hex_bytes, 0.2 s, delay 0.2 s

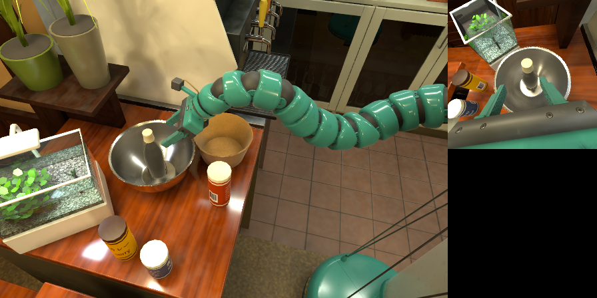R -149 599 560, -72 69 2, 3 0 100, 69. Camera 824, 0 77 64, 100 0 0

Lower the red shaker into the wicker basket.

65F7256CE83C7DC7C83A1
